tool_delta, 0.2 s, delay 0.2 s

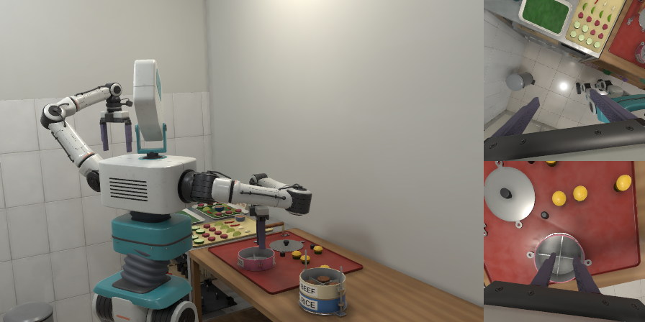R 58 655 1821, 0 100 -1, 13 -1 -99, 44. L -560 283 2067, 0 100 0, 87 0 -49, 128. Base. Camera 1568, -1 17 99, 100 3 0

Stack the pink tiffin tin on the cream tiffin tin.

R498488507501500499500 L500500500 B500500500
